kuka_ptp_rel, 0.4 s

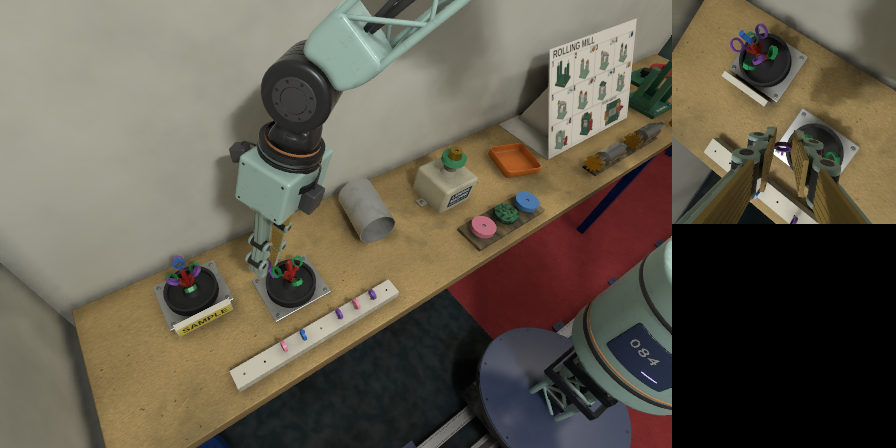R joints 39 40 97 12 31 15, 740 -517 140, 23 -4 -97, -87 -45 -19, 22. Torso joints 146. Camera 865 -146 718, -38 -50 -78, -84 54 5

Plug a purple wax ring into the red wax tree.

PTP_REL {A1 0.79, A2 1.73, A3 -5.29, A4 -11.48, A5 9.83, A6 28.37}
